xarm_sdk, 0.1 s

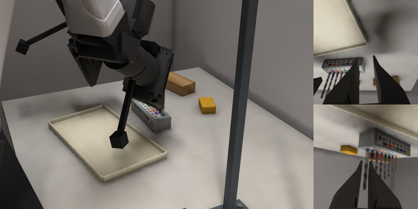R 455 -33 64, 70 41 -58, -51 86 0, 11. L 379 125 77, 35 -17 -92, 20 97 -11, 23. Camera 84 -642 417, 46 77 -44, 86 -52 0
right.set_servo_cartesian([455.2, -33.0, 64.2, -179.6, 54.2, -149.1])
right.set_gripper_position(124)
left.set_servo_cartesian([379.3, 125.1, 77.4, -173.4, 22.1, 171.0])
left.set_gripper_position(264)

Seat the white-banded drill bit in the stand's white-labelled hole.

right.set_servo_cartesian([443.7, -46.4, 84.4, -179.3, 51.0, -146.4])
right.set_gripper_position(173)
left.set_servo_cartesian([384.6, 135.2, 104.0, -172.6, 28.0, 165.9])
left.set_gripper_position(743)
